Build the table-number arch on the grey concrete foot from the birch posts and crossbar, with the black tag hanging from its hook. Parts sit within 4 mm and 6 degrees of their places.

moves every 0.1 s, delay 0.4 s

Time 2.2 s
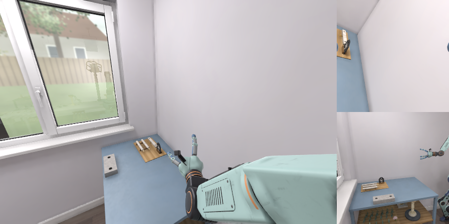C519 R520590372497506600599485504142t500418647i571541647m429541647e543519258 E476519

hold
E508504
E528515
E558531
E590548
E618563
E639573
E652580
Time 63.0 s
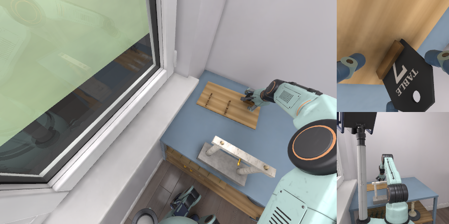C560 R624648355524587544542450576087t500454647i547527647m452527647e573555259 E554560

hold
R500499500
R500494500
R500486500
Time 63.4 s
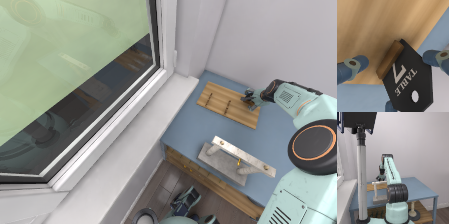C560 R624648355524587544542450576080t500459646i546523646m454524646e573555259 E554560

R500478500
R500474500
R500476500
R501480500
R500490500
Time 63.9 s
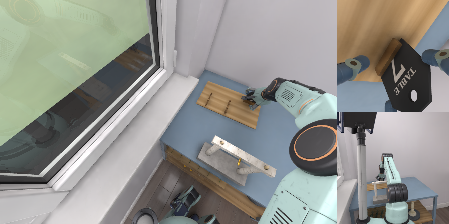C560 R624642355524587544542450576080t500459646i545523646m454523646e572552258 E554560

R500497500
hold
hold
B499499500
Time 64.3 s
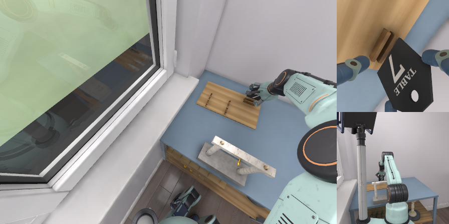C560 R624634355524587544542450576080t500459646i545522646m454523646e571549256 E554560

B493496500
B481491500
B467485500
B456480500
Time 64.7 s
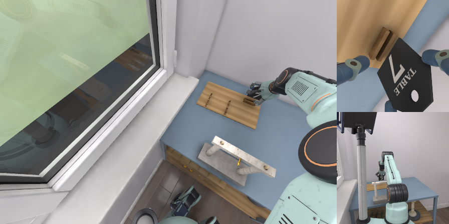C560 R624634355524587544542450576080t500459646i545522646m454523646e571549256 E554560

B451478500
B448476500
B450477500
B457480500
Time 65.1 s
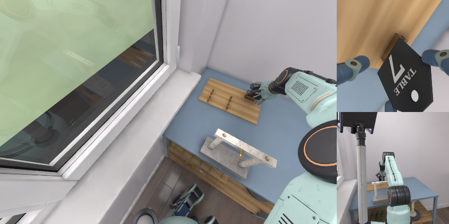C560 R624634355524587544542450576080t500459646i545522646m454523646e571549256 E554560

B465484500
B478490500
hold
hold
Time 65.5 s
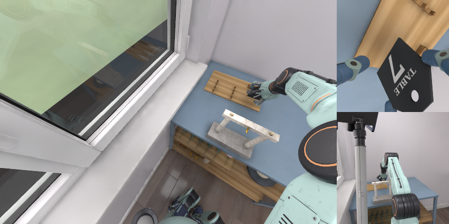C560 R624634355524587544542450576080t500459646i545522646m454523646e571549256 E554560

hold
hold
hold
hold
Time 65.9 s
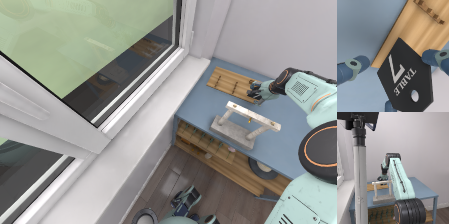C560 R624634355524587544542450576080t500459646i545522646m454523646e571549256 E554560

hold
hold
hold
R496490495
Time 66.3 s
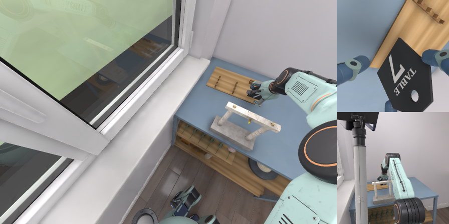C560 R624634355524587544542450576080t500459646i545522646m454523646e571549256 E554560

R492479489
R487468484
R484461480500501500500
R482456478
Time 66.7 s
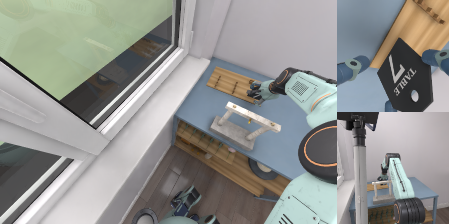C560 R624632354524587544542450576080t500459646i545522646m454523646e570547255 E554560

R481456478
R482457477499501501500
R481457476
R479459474
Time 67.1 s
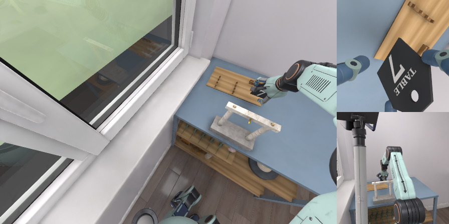C560 R617616346525586544542449575080t500459646i545522646m454523646e565532245 E554560

R477461471499501500500
R475467467
R472472465499501501500
R470478462499501501500
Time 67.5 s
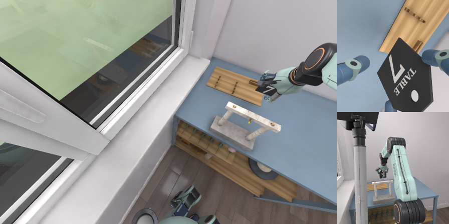C560 R608597335525586544543449575080t500459646i545522646m454523646e557520232 E554560

R469483460
R468489459
R469495459499501501500
R468499458
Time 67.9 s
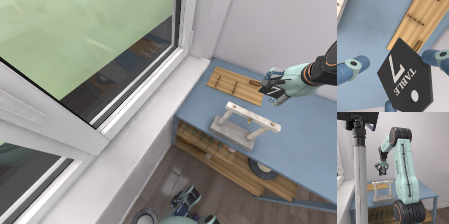C560 R597585320526586543544450574080t500459646i545522646m454523646e548509215 E554560

R468504458
R470514461499501500500
R474526466
R482538477
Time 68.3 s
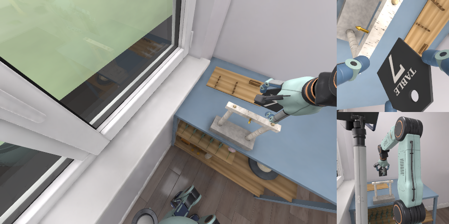C560 R583582302526586543545450574080t500459646i545522646m454523646e540504195 E554560

R489546486
R495551494
R500551499499501501500
R505542508
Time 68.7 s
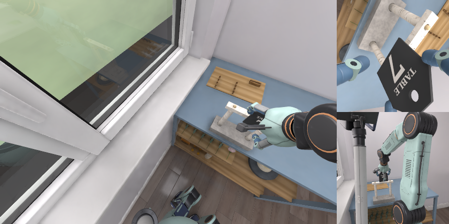C560 R572592287527586543545450574080t500459646i545522646m454523646e537504183 E554560

R509531515500500500500
R510517516
R510506514
R507501510
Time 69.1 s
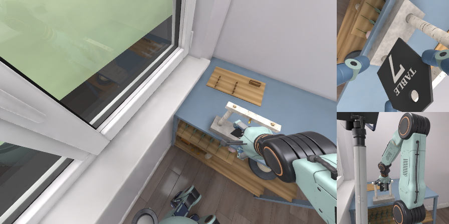C560 R571614287526587542546451574080t500459646i545522646m454523646e540504196 E554560

R503500505
hold
hold
R502498505
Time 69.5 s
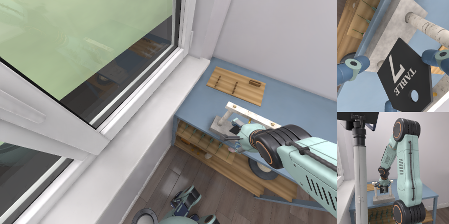C560 R575619294526587542546451574080t500459646i545522646m454523646e543506205 E554560

R504498511
R506499511
R506500509
R506499509
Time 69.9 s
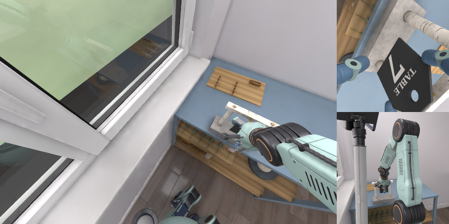C560 R576618295526587542546451574080t500459646i545522646m454523646e544506205 E554560

R505499508
R503500505
R501500502
hold
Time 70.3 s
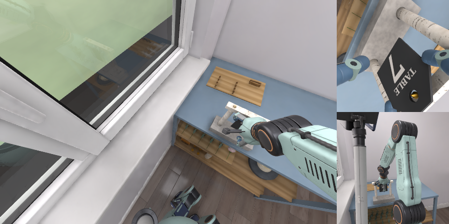C560 R578618299526587542546451574080t500459646i545522646m454523646e545507209 E554560

hold
R500502500
R500504500t500499500
R500504499t500494501i495501500m505501500
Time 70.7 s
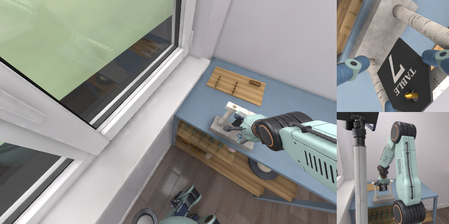C560 R579618301526587542546451574080t500459646i545522646m454523646e545507210 E554560

R499502498t500485501i503505500m498505500
R499501498t500481500i508509500m492508500
R499501499t500485500i509508500m492508500
R499501499m493505500
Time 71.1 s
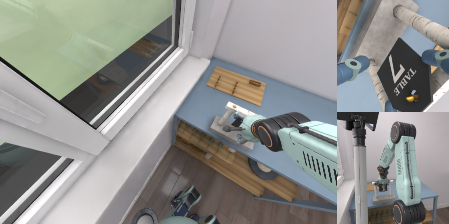C560 R579619300526587542546451574081t500457646i546523646m454523646e545508211 E554560

R499501499i503502500m497502500
R499500498
R498500497
R494498491
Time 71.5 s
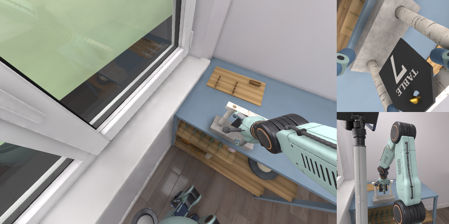C560 R579620300526587542546451574108t500438647i554531647m446531647e545508211 E554560

R490497485
R486494481
R483490480
R478483481
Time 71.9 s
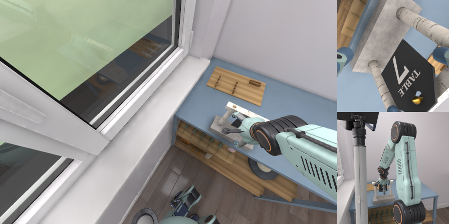C560 R577619298526587542546451574110t500437647i555532647m445532647e545507208 E554560

R474476482
R472473484
R473474485
R479480489
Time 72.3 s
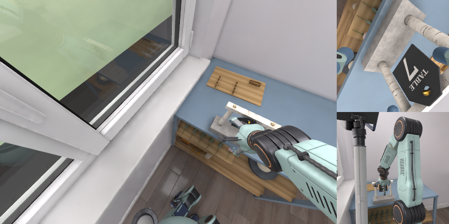C560 R568613288527587542546450573110t500437647i555532647m445532647e541505197 E554560

R486487493
R493493496
R498498499
hold
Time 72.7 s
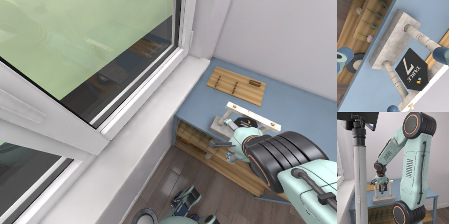C560 R559604283527587542546450573110t500437647i555532647m445532647e539504183 E554560

hold
hold
hold
hold
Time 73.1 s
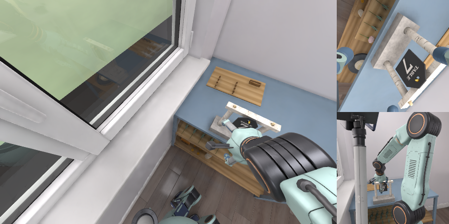C560 R557602282526587542546451574110t500437647i555532647m445532647e539504180 E554560

hold
hold
hold
hold
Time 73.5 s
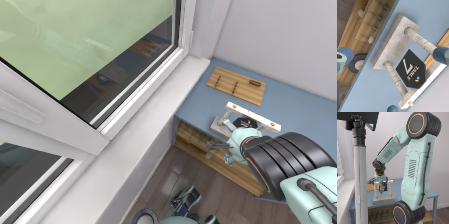C560 R557602282526587542546451574110t500437647i555532647m445532647e539504180 E554560

hold
hold
hold
hold
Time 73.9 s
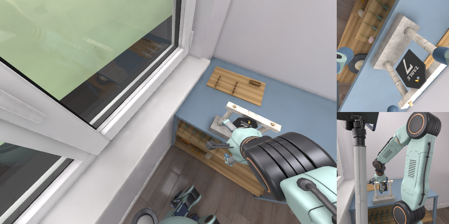C560 R557602282526587542546451574110t500437647i555532647m445532647e539504180 E554560

done
